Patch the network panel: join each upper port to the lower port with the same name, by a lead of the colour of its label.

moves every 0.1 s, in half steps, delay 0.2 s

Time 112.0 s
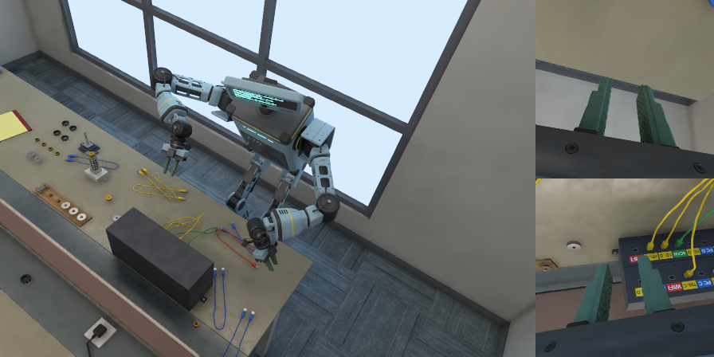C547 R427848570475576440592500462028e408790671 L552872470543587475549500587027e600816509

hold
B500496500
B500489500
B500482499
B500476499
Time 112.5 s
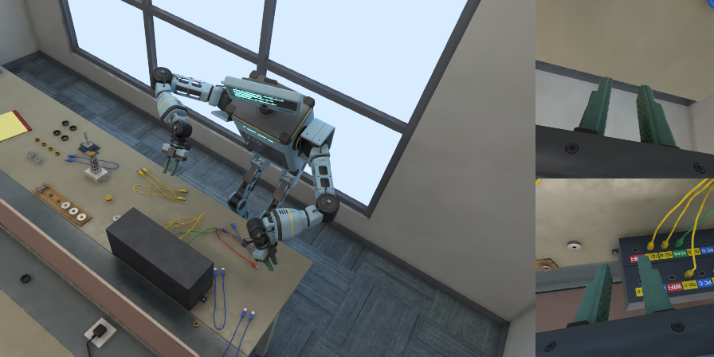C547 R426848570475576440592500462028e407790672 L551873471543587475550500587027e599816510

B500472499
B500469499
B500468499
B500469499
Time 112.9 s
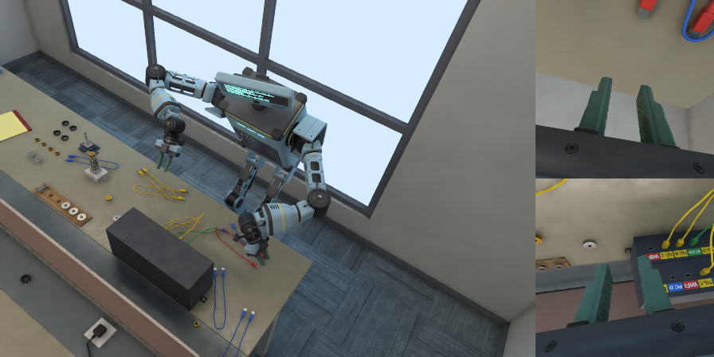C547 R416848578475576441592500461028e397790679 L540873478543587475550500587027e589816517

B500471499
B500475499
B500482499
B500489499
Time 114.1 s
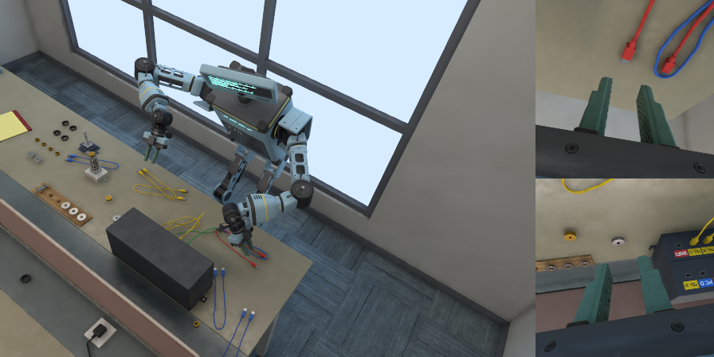C547 R402848588475576441592500461028e384790689 L526875487543587475550500586027e575817526

hold
hold
hold
L508510497495504493500
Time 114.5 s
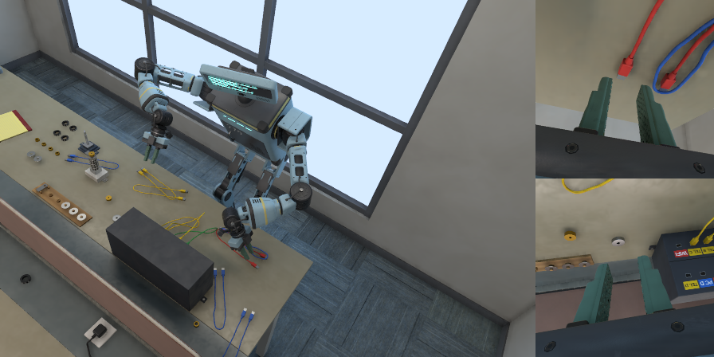C547 R402848588475576441592500461028e384790689 L527880487543587475550500586027e575820526

L518522492491508483500
L521528492488510478500
L519530491483510477500
L517530491485510478500
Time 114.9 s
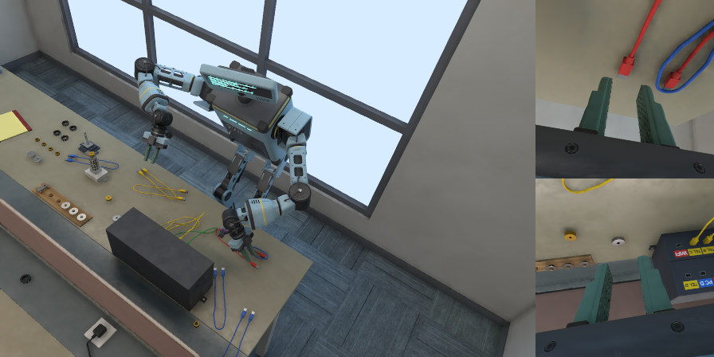C547 R402848588475576441592500461028e384790689 L530884486550580467555500584027e573822526

L511530494486508482500
L506530497492504490500e485510502
L501528501
L500516500
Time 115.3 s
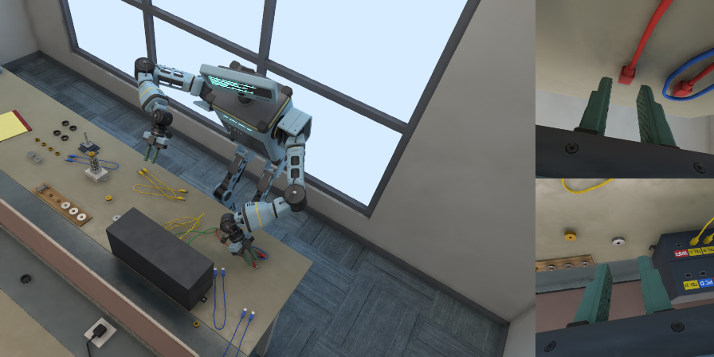C547 R402848588475576441592500461028e384790689 L532891484558569457559500581027e570825527

hold
hold
L500502500500500500473
hold
hold
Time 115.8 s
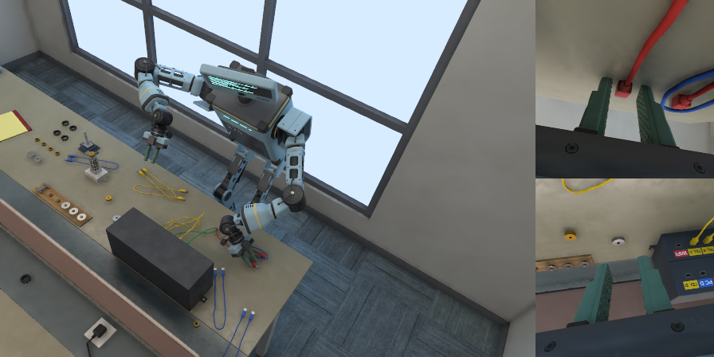C547 R402848588475576441592500461028e384790689 L532893484558569457559500581026e569826527

hold
R499500499500500500522 L500498500
R494498497506504497500 L500480500
R487496496510510495500 L500458497
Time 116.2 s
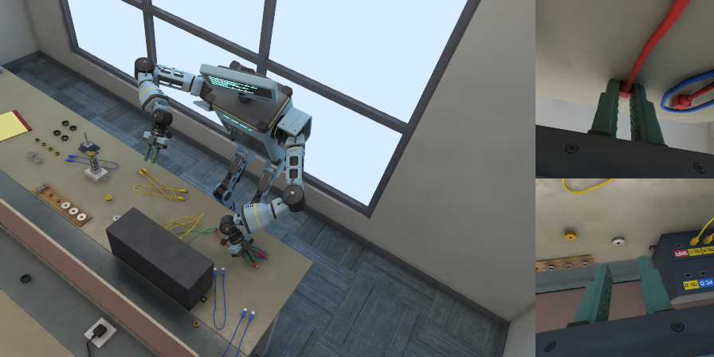C547 R402848588475576441592500461028e384790689 L532893484558569457559500581013e569826527

R484494494512514495500 L500434497
R481494491515514492500 L500416500500502500500
R480492487517514491500 L499402499499510499500e524448492
R481492485517516491500 L497396497500520497500e525442493
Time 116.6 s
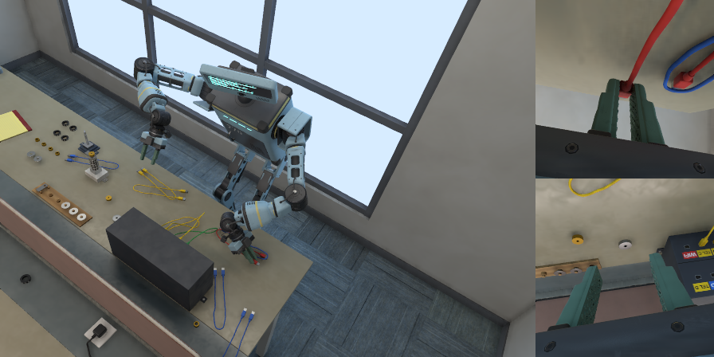C547 R400847586474582449589500454050e385787684 L532881484558570457559501580013e573820526

R489492482517516491500 L497392494500526497500e532434497
R496492478517516491500 L497392494499530499500e537428501
R503492476517516491500 L497392494497534497500e534436504
R507494477515516489500 L496394496497534497500e541446508
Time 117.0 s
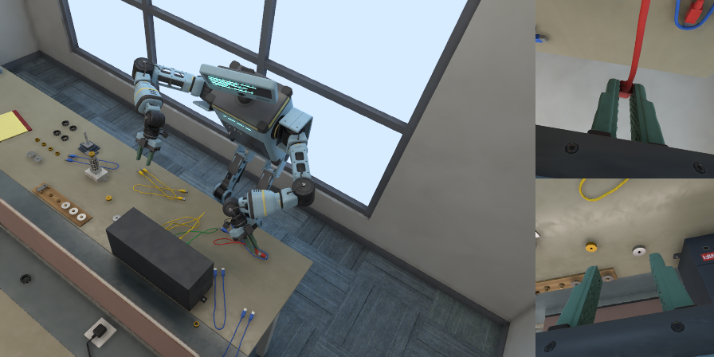C547 R396845583475589463583499444050e386782674 L531858484550569448572500570013e580806525

R509496478515516489500 L496394496497534497500e537456509
R512494478514518488500 L494390495497534497500e539458511
R517494478514516488500 L494390495497534497500e538456515
R517496478514516488500 L493394496497534500500e536458517
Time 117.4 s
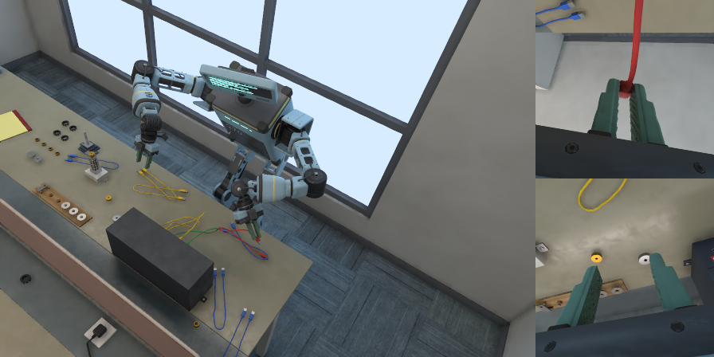C547 R398844578479595477575500434050e389779663 L530834483536566434588500548013e588795527

R519500479514516488500 L493396496497534500500e533466517
R519496479512516487500 L493390496496534499500e531468517
R520496481511516485500 L493390499496536499500e528470517
R520498481511516485500 L493392499497536500500e525470517
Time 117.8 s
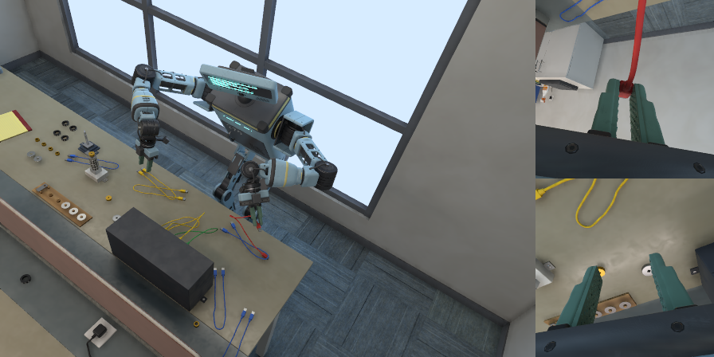C547 R403843573487598489566500425050e392778653 L529810482518565426597500523013e596786531

R522496479511516485500 L491392498497534500500e518476513
R523498480511516485500 L491394498496534499500
R523498480511516485500 L492394500496534499500
R522496479511516485500 L488392505496536502500
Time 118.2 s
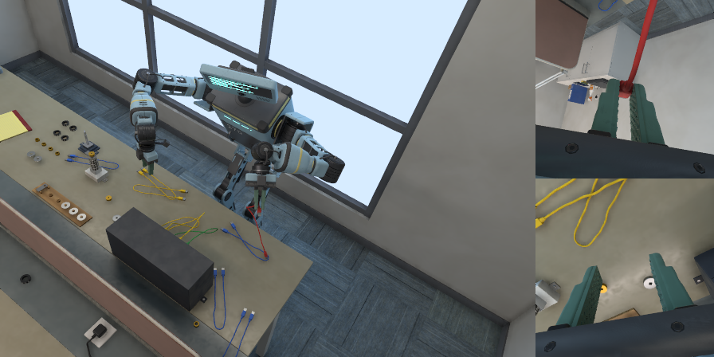C547 R407842569498600498557500418050e395779644 L527786482497563422600500496013e600781534

R523498480509516484500 L479394511496536502500
R523498480509516484500 L470398516497534500500
R523498480506516484500 L456402525497534500500e469456507
R524498479506516484500 L444412535496534502500
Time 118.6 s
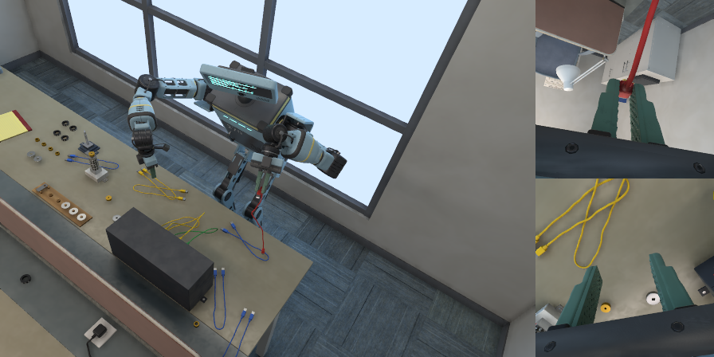C547 R413841564510599505546500411050e399782637 L524763484476561424595500470013e597774535

R526496480508516483500 L432426546496534502500
R526498480508516483500 L422442551497534503500
R526498480505516483500e513506480 L414458557497536503500
R526500480505516483500e512510481 L411472563497536503500
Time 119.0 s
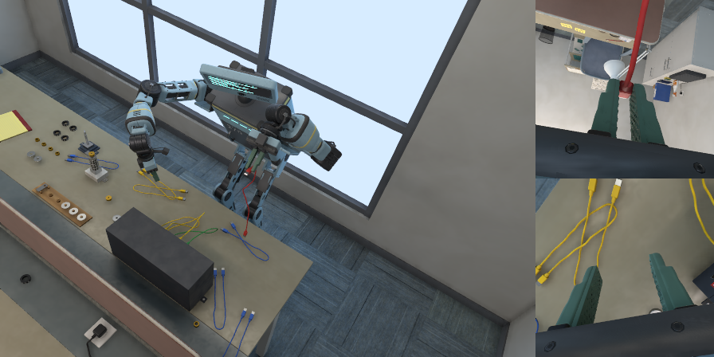C547 R418841560524597509535500406050e401785631 L511745492456559432584500446013e588766537

R529498480505516483500e509518484 L408484566497534503500
R527500482505516483500e509516484 L406494566497534503500
R527500482503516481500 L406498566497536503500
R529500483503518481500 L408500566499536501500
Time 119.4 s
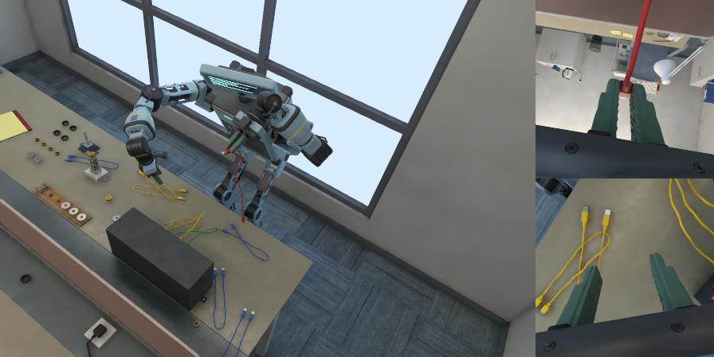C547 R425840555538592509523500403050e404788627 L491739506439556445567500425013e577763536

R530500484503518481500 L409498568499534504500
R532504486500516482500 L407500570499534504500e445498501
R532506486500516482500 L409500568499536504500e442496504
R531506490500516482500 L410500567500536503500e437500507
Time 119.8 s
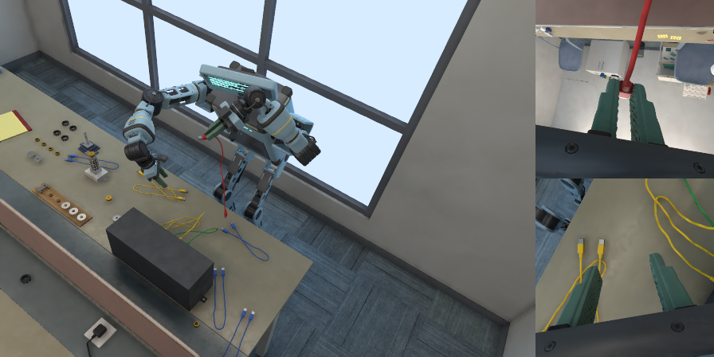C547 R431841552552585506510501401050e404792626 L470739521425554463544500410013e565763536

R531506493500516482500 L410500567499534504500e431502511
R528506496499514483500 L410498567499534504500e428504514
R522506496498512485500 L417498565500534503500e430504518
R517502496499512486500 L425498559500532503500e433504520
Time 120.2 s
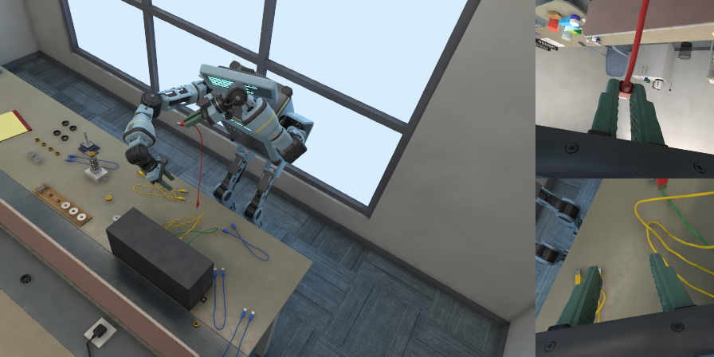C547 R438842549563577499498500400050e402796627 L450739536416552484519500402013e550763539

R508502500e492518509 L439500547499528504500e446508518
R503500500500502497500e496512504 L454500536499524504500e458506516
L476500521500514503500
L493498507
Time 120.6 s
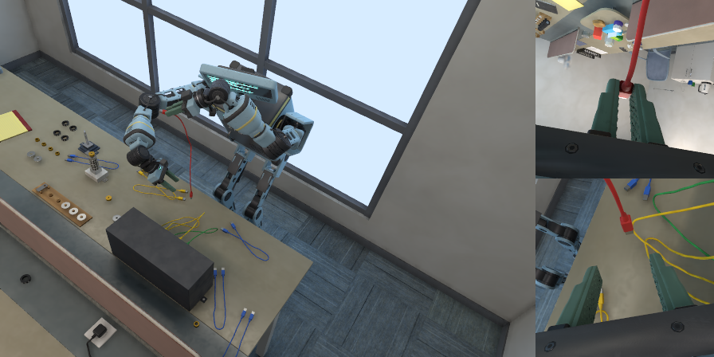C547 R441842549569572495492500400050e400799629 L434739548414551504495500400013e537764543

hold
hold
hold
hold
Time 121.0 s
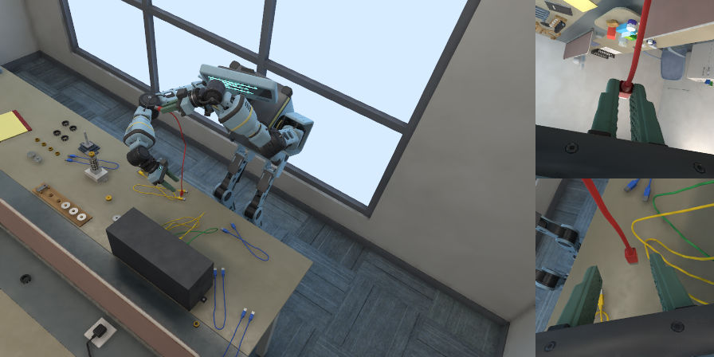C547 R441842549569572494492500400050e400799629 L432738550413550507491500400013e536764543

hold
hold
hold
hold
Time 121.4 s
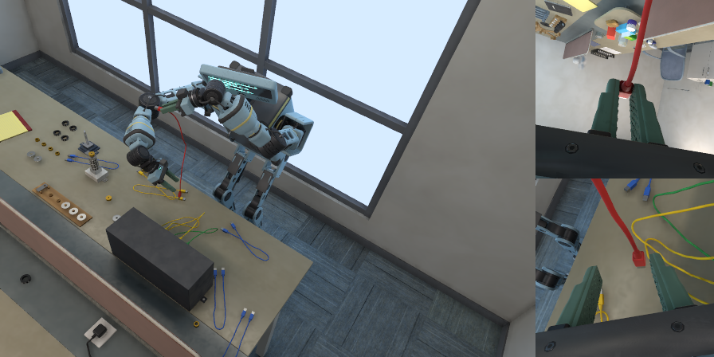C547 R441842549569572494492500400050e400799629 L432738550413550507491500400013e536764543

hold
hold
hold
hold
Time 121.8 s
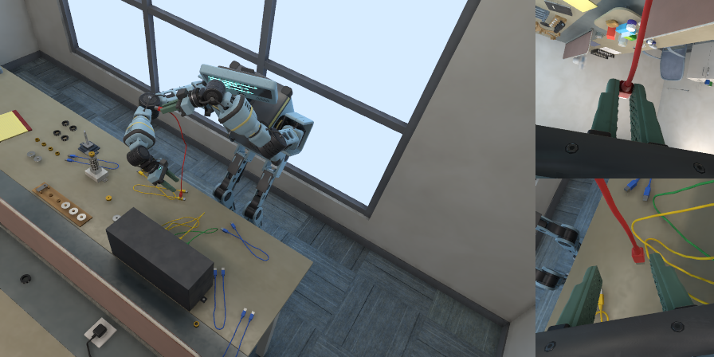C547 R441842549569572494492500400050e400799629 L432738550414550507492500400013e536764543

hold
hold
hold
hold
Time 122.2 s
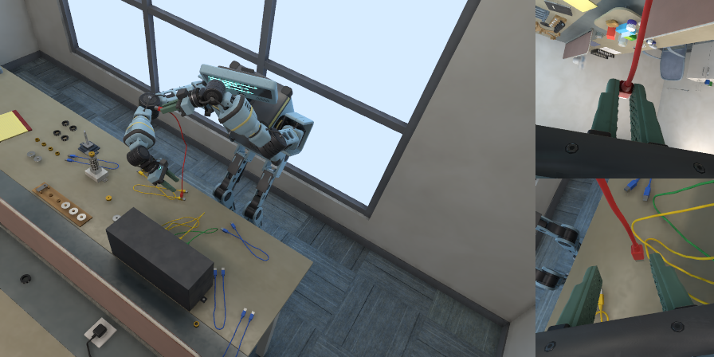C547 R441842549569572494492500400050e400799629 L432738550413550507492500400013e536764543

hold
hold
hold
hold
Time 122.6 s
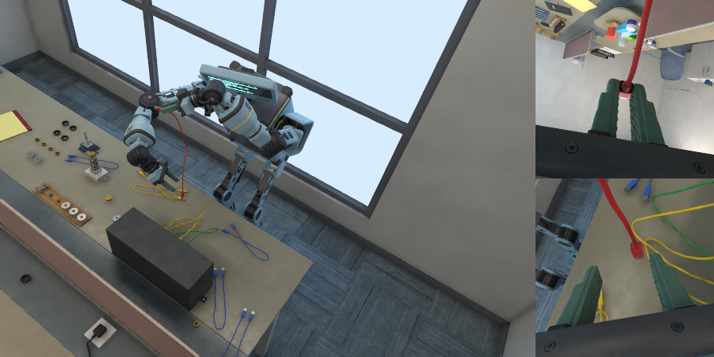C547 R441842549569572494492500400050e400799629 L432738550413550507492500400013e536764543

hold
hold
hold
hold
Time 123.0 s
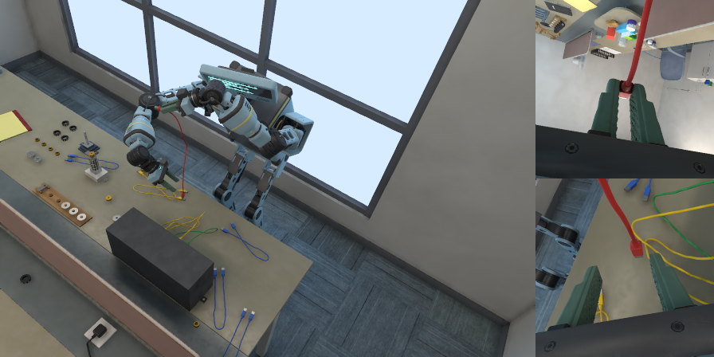C547 R441842549569572494492500400050e400799629 L432738550413550507492500400013e536764543

hold
R517516491497508503500
R533532481492516506500
R536540481490518508500
R530538484493516507500
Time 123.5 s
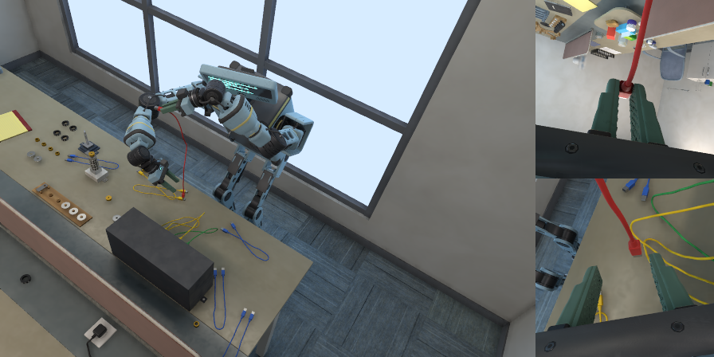C547 R443845547568573491488499401050e400799630 L432738550414550507492500400013e536764543

R519524491496510504500
R508508497499504501500
hold
R500498500500500500460
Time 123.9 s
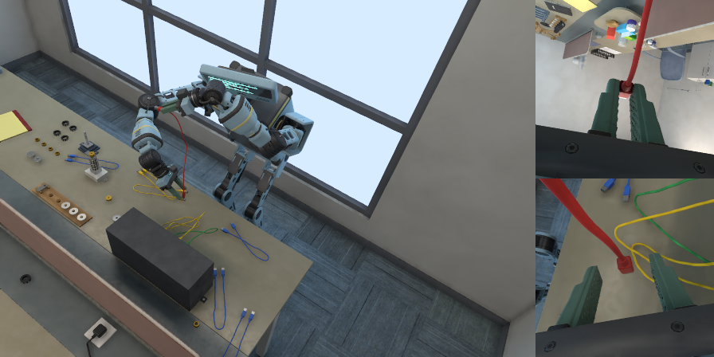C547 R449851545563575481478494403050e399800630 L432738550414550507492500400013e536764543

R500500500500500500460
R500500500500500500460
hold
hold
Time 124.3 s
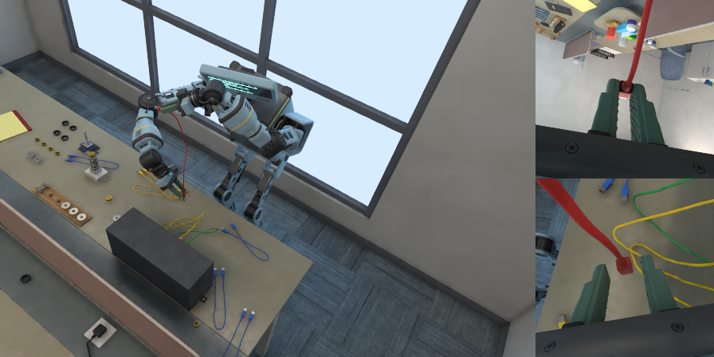C547 R449851545563575481478494403018e399800630 L432738550413550507492500400013e536764543

hold
R497500500501498501500 L501504499
R485502508503494508500 L504520493500494497500
R471504517504488517500 L511538485501488496500
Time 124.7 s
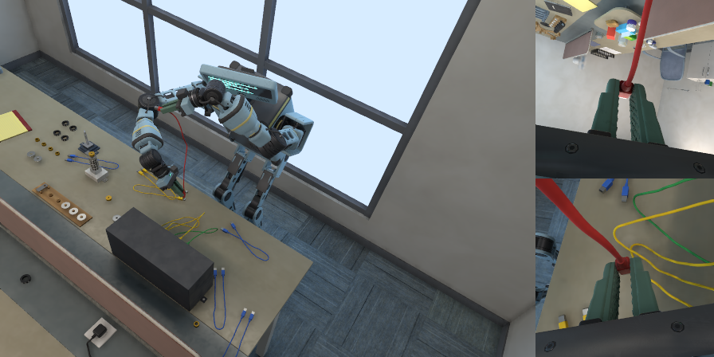C547 R448851545563575482478494403013e399800630 L432739550414550507491500400013e536764543

R457504523504484522500e503472500 L516554479501484496500
R450504525504480525500 L519566476498482496500
R445504528503478530500 L520574472500482494500
R442508531503478530500 L521578471503480494500
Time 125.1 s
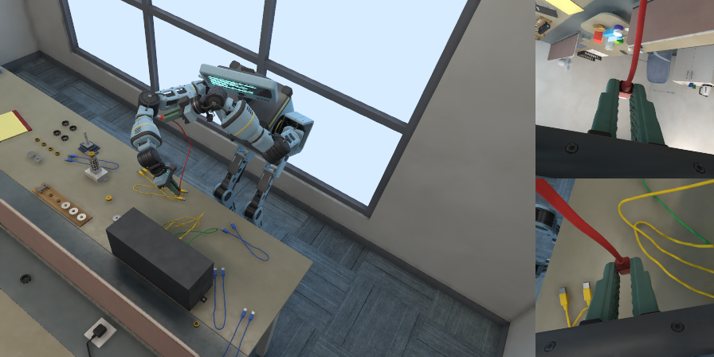C547 R440852549552585490491494401013e400795630 L435750546415552497503500400013e542769538

R438504530503478530500 L523580472501480496500
R438504530502478531500e498472511 L521580473500480494500e534528480
R439502529499478531500e495470517 L523580472501480493500e533522484
R439502529497478530500e491474522 L523580472503480494500e530526484
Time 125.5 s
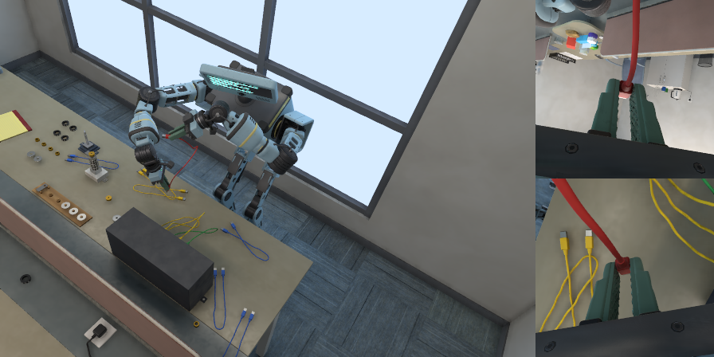C547 R427853556532595498509495400013e399790633 L440767539418555484519500402013e550776532

R438502527496478529500e490478523 L523578472501480496500e526526486
R439504523496478529500e490480523 L523580472500480494500e525528487
R447504508493478529500 L523580472503480494500e522530488
R461504489492478530500 L523578472503478494500e519524491
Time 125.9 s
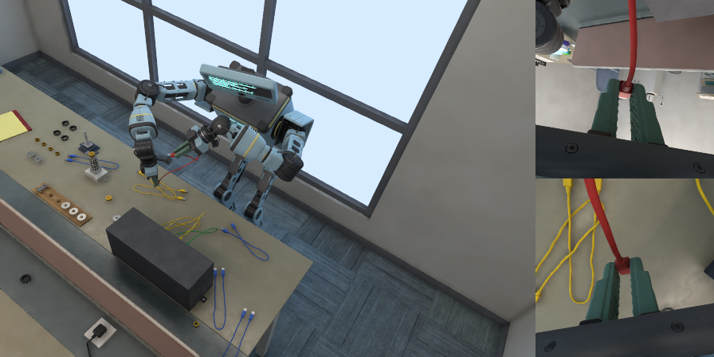C547 R413854562510600499526496404013e397785638 L445785533424558473534500406013e556782529

R491506471490478529500 L524580470503478494500
R520502456489476527500 L524580470501480496500
R534500450489476527500 L523580472501480496500
R537500450487478526500 L524580473503480494500
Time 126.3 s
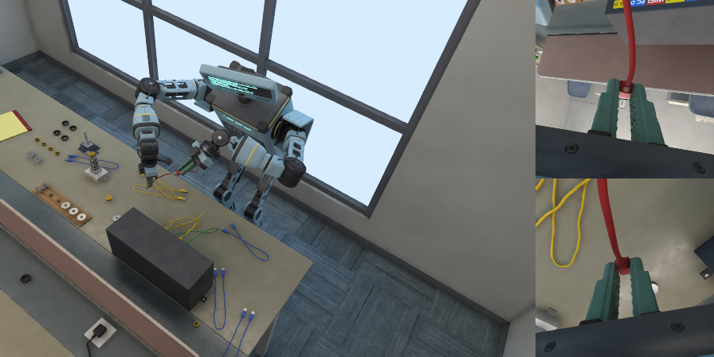C547 R410855556489599491543497410013e400783635 L450803526431561462548500413013e560788527

R534500450484478526500e535484464 L524580473504480496500e511530494
R530500446483476525500e536486466 L524580473503480497500e510530498
R525500442484476523500 L524580473503478497500e507534495
R520502440481478524500 L524580473504478496500e503532497
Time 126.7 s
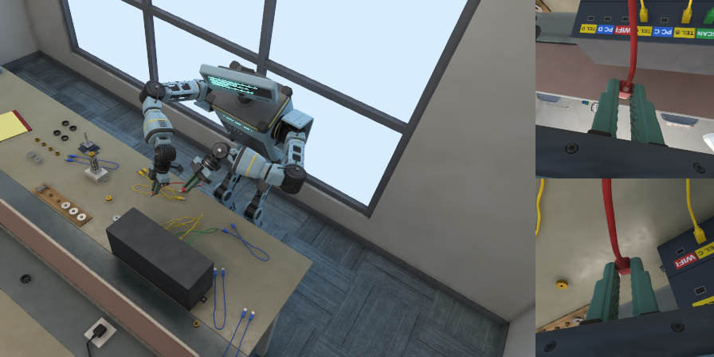C547 R418855545472593477559498419013e408780626 L455821520439564453561500421013e562795525

R501504439480478522500 L524578473504480496500
R483506441480476522500 L524578473501480496500
R476522452481478521500 L523576475503480497500
R480538463481478518500 L520566478503482497500
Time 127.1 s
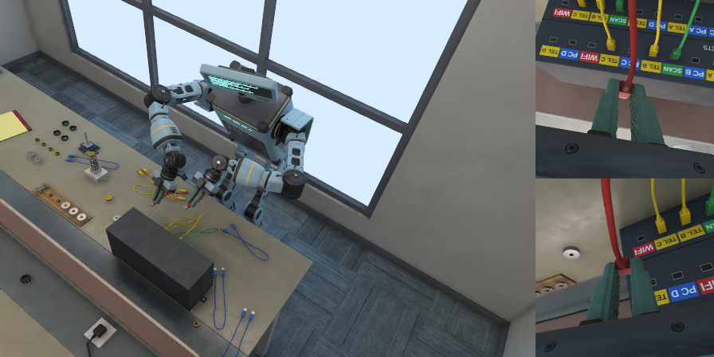C547 R418856532461583459572499431013e413781621 L461838514450567445573500432013e563803525

R486548474481480515500e480550501 L517556481503484497500e497520500
R494554486484484512500e478558504 L512542487503486497500e497508500
R498558496489490506500e482562502 L505520494501492499500e493508502
R500558497494496503500e491560498
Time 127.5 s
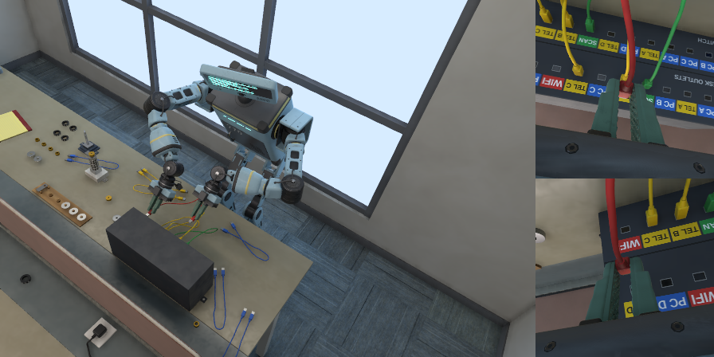C547 R415866525459571443581500442013e410791620 L465851510458569441581500442013e563809525

R500558500
R500550500
R500538500
R501530501
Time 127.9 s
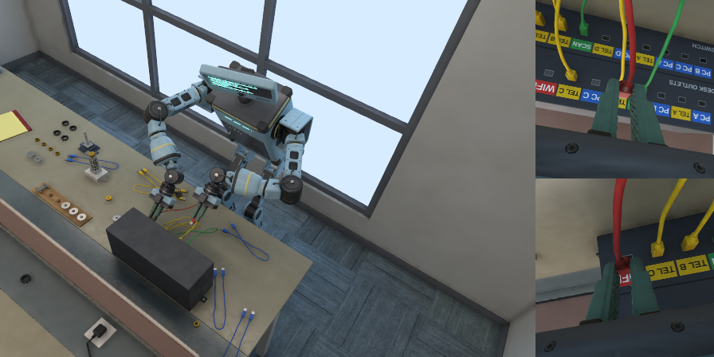C547 R415878525459569440582500443013e409803619 L465852510459569441582500443013e562810525

R500516500
hold
hold
hold
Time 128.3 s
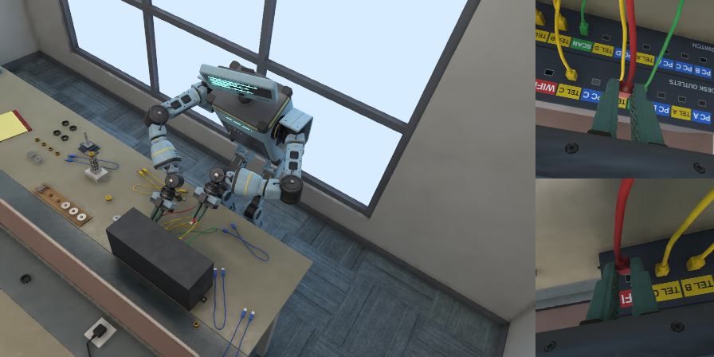C547 R415882525459569440582500443013e410806619 L465851510459569441582500443013e562810525

R496496496501502499500
R491494489503502497500
R488494484
R488498481e512496489
R489502482e512500489
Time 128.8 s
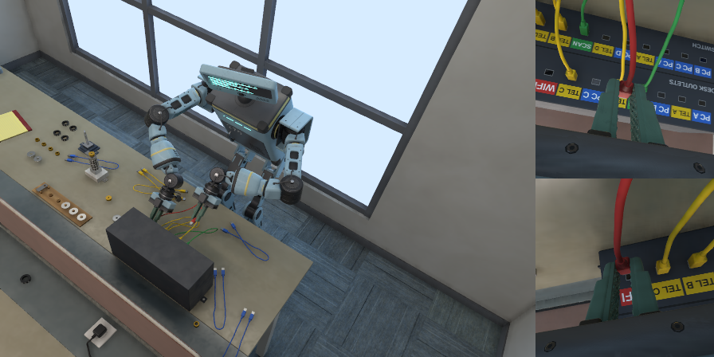C547 R413882523459570442582499442013e410806618 L465851510459569441582500443013e562810525

R489500485
R488502486
R489500485 L500500500
R486502482499500501500
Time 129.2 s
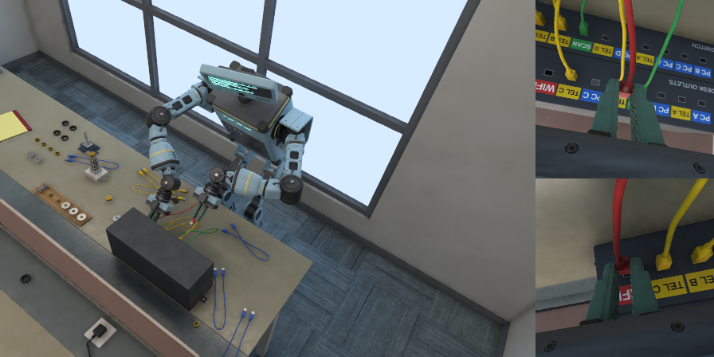C547 R411882520460570442582499442013e413806616 L465852510459569441582500443013e562810525

R482504478497500503500
R482506478495500506500
R479508476492500506500
R482508478499500501500
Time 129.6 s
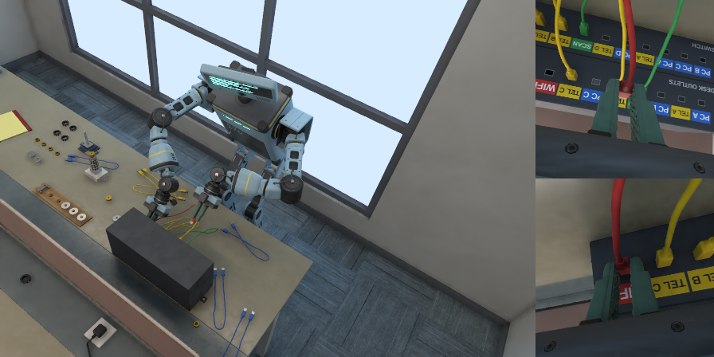C547 R410882517459570441582499443013e414808615 L465851510459569441582500443013e563810525

R482506481507500495500
hold
R482504481
hold
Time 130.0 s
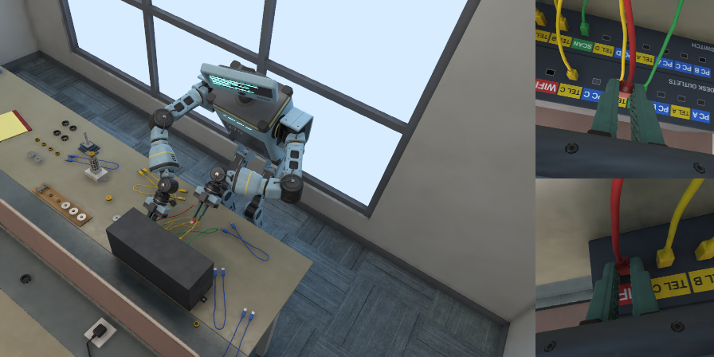C547 R409882517460572443582500443013e415808615 L465851510459569441582500443013e563810525

hold
R482504478
R480504477
R479504476
L497504494
hold
